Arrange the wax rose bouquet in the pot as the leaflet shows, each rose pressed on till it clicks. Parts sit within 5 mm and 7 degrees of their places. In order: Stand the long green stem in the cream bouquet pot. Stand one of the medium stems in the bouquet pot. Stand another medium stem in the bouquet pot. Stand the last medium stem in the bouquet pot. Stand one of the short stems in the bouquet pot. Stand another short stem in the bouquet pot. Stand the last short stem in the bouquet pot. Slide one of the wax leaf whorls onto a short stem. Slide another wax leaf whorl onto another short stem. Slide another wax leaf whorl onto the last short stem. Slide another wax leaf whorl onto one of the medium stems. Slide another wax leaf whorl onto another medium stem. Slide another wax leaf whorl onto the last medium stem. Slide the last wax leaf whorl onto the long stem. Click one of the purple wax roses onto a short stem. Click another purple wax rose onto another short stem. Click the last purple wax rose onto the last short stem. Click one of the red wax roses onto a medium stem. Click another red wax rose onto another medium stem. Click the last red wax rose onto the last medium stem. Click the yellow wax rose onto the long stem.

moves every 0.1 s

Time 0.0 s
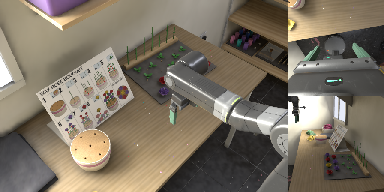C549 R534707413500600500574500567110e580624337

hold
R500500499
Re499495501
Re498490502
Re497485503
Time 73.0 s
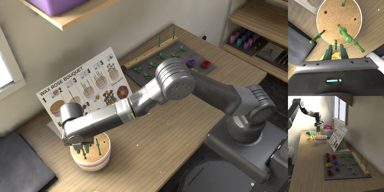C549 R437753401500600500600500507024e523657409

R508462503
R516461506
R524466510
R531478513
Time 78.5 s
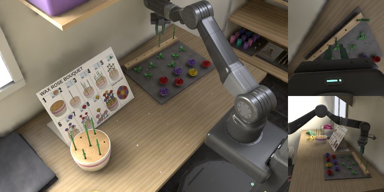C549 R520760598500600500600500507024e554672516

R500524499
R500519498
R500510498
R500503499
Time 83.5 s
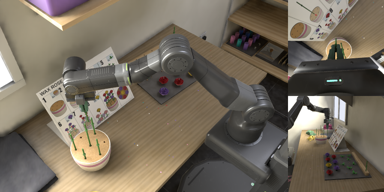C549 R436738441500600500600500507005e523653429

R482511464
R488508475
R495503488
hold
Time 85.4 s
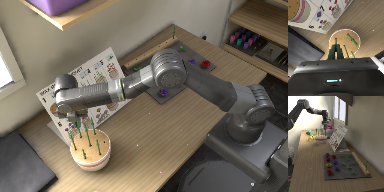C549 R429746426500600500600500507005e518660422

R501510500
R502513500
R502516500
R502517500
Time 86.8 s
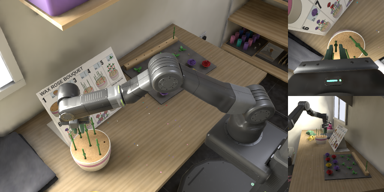C549 R429756426500600500600500507020e515664422

hold
hold
hold
hold
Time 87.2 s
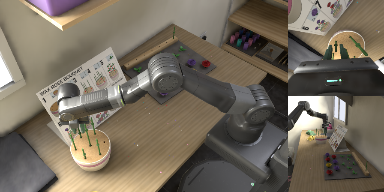C549 R429756426500600500600500507024e515664422

hold
R502488500
R502477501
R504466503
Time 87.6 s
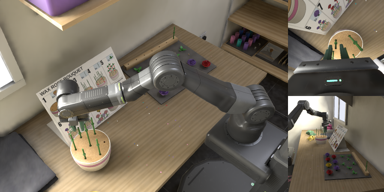C549 R429750427500600500600500507024e517662422

R506463508
R514464521
R521469534
R527480543500501500500
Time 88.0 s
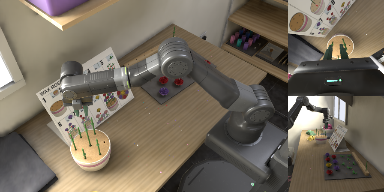C549 R435736437499600500600501507024e523652427

R529491546
R530498547500501499500
R531501548500502499500
R531503548
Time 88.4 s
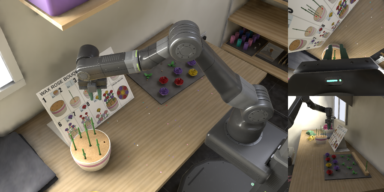C549 R446736455500600500600500505024e531643437

R530503548500502500500
R530502548
R531502549501502500500
R531503549501502500500
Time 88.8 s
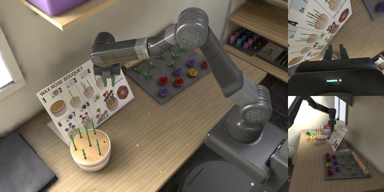C549 R458737476500600500600500503024e537638447

R530503548
R530503548500502500500
R531502548
R531502548501502500500
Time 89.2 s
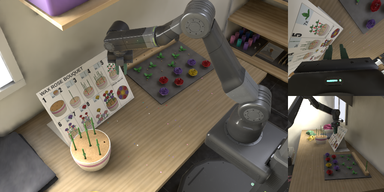C549 R471739497500600499600500500024e542636457

R530502548
R530503548500502500500
R530503548
R530503548500502500500
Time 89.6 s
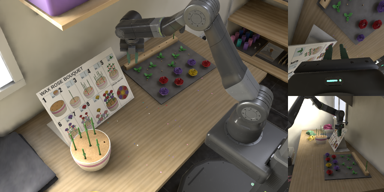C549 R483740518499600499600501498024e546636467

R530504548
R530505548501501499500
R530505548501502499500
R530506547
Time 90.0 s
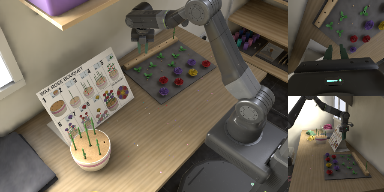C549 R497743542500600500600500495024e550639478

R530507547500501500500
R530507547500502500500
R530507548
R530507547501501500500
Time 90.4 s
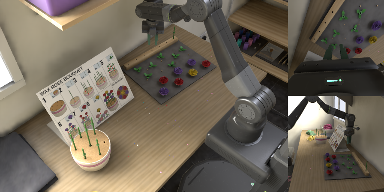C549 R510746562500600499600500493024e553645491

R529507547501502500500
R529507547
R529507547
R529507547501501500500
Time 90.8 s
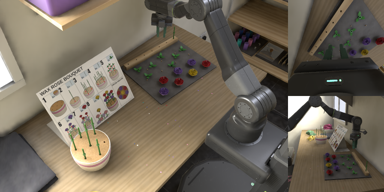C549 R521749581500600500600500491024e557653504

R529507547501502500500
R530507547500502500500
R529507547500502500500
R529507546
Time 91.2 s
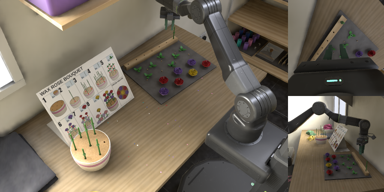C549 R533753601500600499599500488024e562667517

R527506543501501500500
R522505534501501500500
R515503523
R507501511
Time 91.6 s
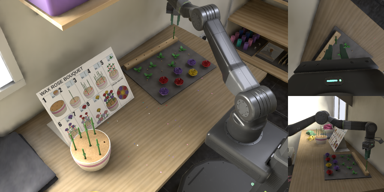C549 R543755618500600500599500487024e565683528

R502500503
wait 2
R500499498
hold
R500500498
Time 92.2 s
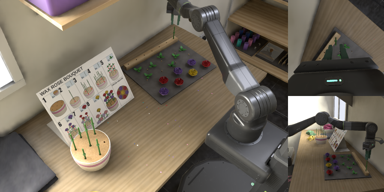C549 R543756618500600500599500487024e565685528

R499504497
R499507496
R499508497
R500512498
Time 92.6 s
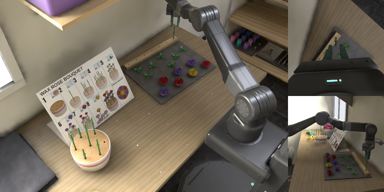C549 R543758617500600500599500487024e565685528

R500520498
R500522498
R500515498
R500506498
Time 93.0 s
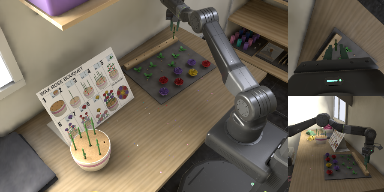C549 R543766617500600500599500487024e565688529

R500501499
hold
hold
R500499498500501500476
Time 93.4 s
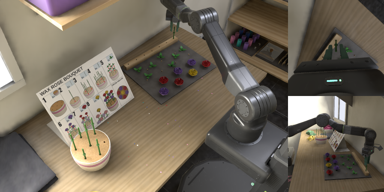C549 R543767618500600500599500487024e565688529

hold
hold
hold
hold
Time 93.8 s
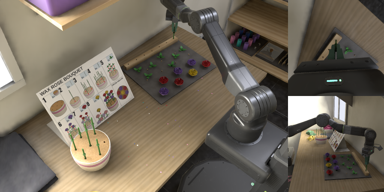C549 R543767617500600500599500486005e565688529

hold
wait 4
R499499497
hold
hold
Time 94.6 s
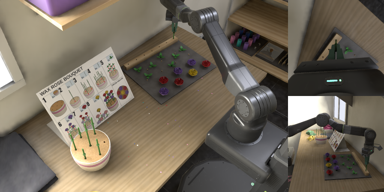C549 R543767617500600500599500486005e565688529

hold
R500489498500500500504
R499479497
R498471494
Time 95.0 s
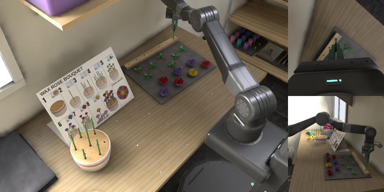C549 R543763617500600500599500486005e565686528

R496472489
R490480477
R485490465
R481494455500501500500
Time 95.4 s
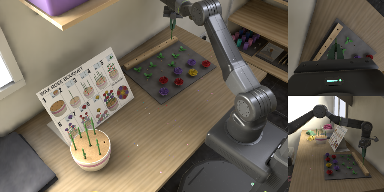C549 R539755608500600500599500486005e564672522

R479495451500502500500
R479495450
R478495449499502500500
R478495449
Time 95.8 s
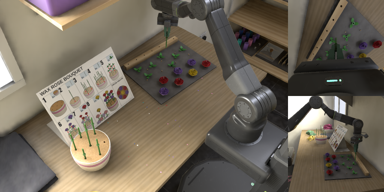C549 R528753585500600500599500483005e560656508

R478495449500501500500
R478495450500502500500
R478495450
R478496450499502500500
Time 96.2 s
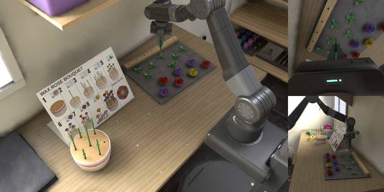C549 R519752563500600500598500481005e557645495

R478496449
R478496450500501501500
R478495450500502501500
R478495450
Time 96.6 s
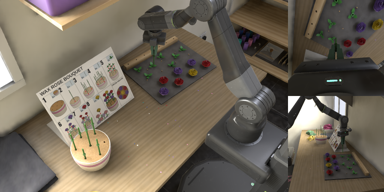C549 R510750545500600500598500479005e555638482

R478496450500501500500
R478496450500502500500
R478496450
R479495450499501500500
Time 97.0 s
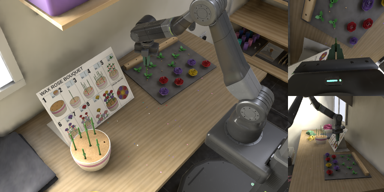C549 R499749520500600501597500476005e552634470

R479496450499502500500
R479495451
R479496451500501500500
R479496450500502500500
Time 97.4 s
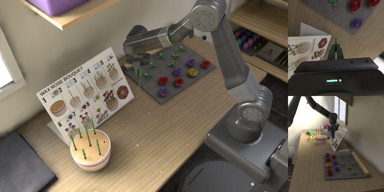C549 R490747499500600501597500474005e550631459

R479496450
R479495450499501501500
R479495451499502501500
R479496451
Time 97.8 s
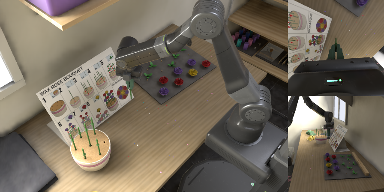C549 R480746478500600500596500471005e548630448

R479496451499501500500
R479496451499502500500
R479495451
R479496450500501500500
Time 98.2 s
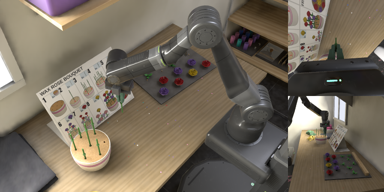C549 R472744459500600500595500469005e545632439

R479496450500502501500
R479496451
R479495452
R480496452499501500500
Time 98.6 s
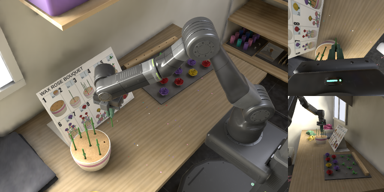C549 R462743438500600500595500468005e541635429

R481497454
R485498463
R490499475
R496499488
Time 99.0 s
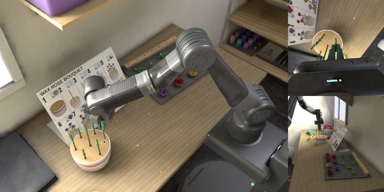C549 R455742422500600500594500467005e537639421

hold
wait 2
R501499500
hold
R502499501
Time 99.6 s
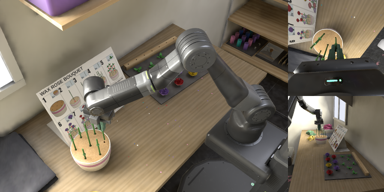C549 R455742421500600500594500467005e536639421

R502499502
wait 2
R501499500
hold
R501502499
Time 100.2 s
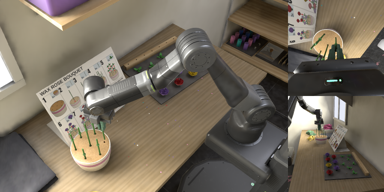C549 R455742421500600500594500467005e537639421

R500504497
R500505497
R501505499
R502507500
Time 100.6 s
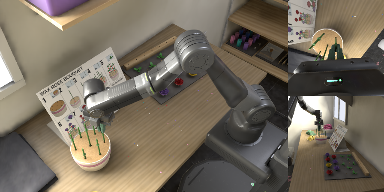C549 R454745420500600500594500467005e535640420

R502508500
R501511500
R501513500
R501516501
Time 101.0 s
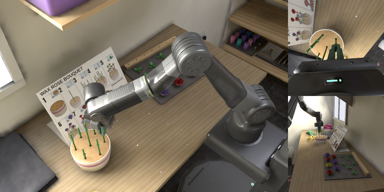C549 R454750420500600500594500467005e534642420

R501516501
R501514500
R502509500
R502504500
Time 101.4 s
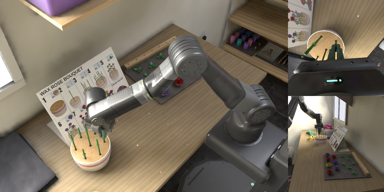C549 R455756420500600500594500467005e531644419

hold
hold
R501500500501500500519
hold
hold
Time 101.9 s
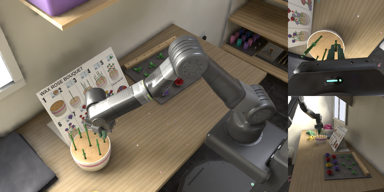C549 R455756420500600500594500467020e531644419

hold
hold
hold
hold
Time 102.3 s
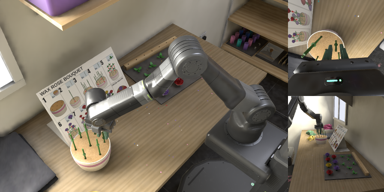C549 R454756420500600500594500467024e531645419

hold
R501490500
R501479500500500500497
R502472501
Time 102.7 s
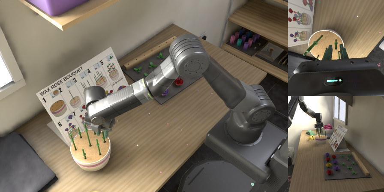C549 R454752420500600500594500467024e533643420

R503473503
R507483511
R512495522
R518504535500498500500
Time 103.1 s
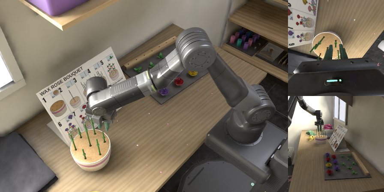C549 R457745425500600500594500467021e537639422

R523508544500497500500
R525509548500497500500
R525509548500497500500
R525510547500497500500
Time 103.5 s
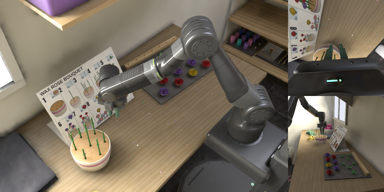C549 R465748442500600500596500471021e540635432

R525510547500496500500
R525510548500496500500
R525510548500497500500
R525510548501497500500
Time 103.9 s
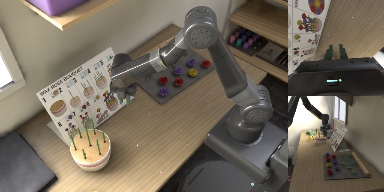C549 R475753463500600499597500476021e542634442

R525510548501496500500
R525510548500496500500
R525510548500497500500
R525510547501497500500
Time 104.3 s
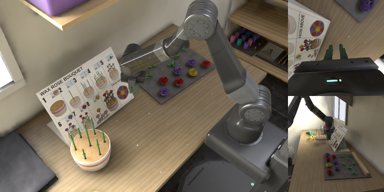C549 R487759486500600499598500482021e544634453

R525510547501497500500
R525510548501497500500
R524510547500496500500
R520511543
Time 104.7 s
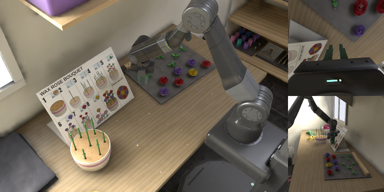C549 R497763507500600499599500487021e545637465

R516514540501498500500
R510518541501497500500
R505522545501497500500
R504524546500497500500
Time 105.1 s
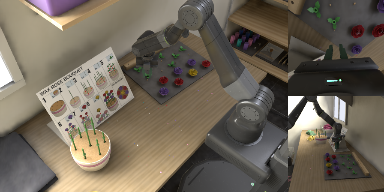C549 R501771525500600500600500491021e543644478

R504522544500497500500
R504517535501498500500
R503512524
R501505512
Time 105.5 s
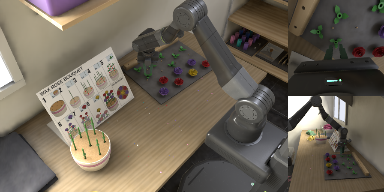C549 R503779541500600500600500494021e541653489

hold
hold
hold
hold
hold
